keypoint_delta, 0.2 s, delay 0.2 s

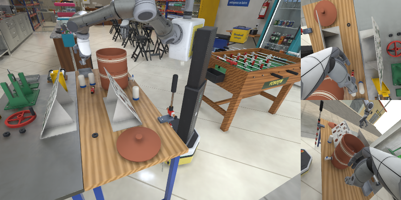R -229 292 1572, 0 100 0, -30 0 -95, 36, tips 14 25 134, 25 77 136, 6 77 136, -11 43 71. L -429 298 909, -63 59 51, -46 -81 37, 28, tips 15 -20 122, 16 -81 124, 7 -47 80, -11 -43 71. Base. Camera 1481, 2 54 84, 100 -4 0

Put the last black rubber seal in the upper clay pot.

R500500500501500504498500496t500500500i500500499m500500500r500500500 L526516426531565466538539453t500500500i500500500m500500499r500500500 B500500500
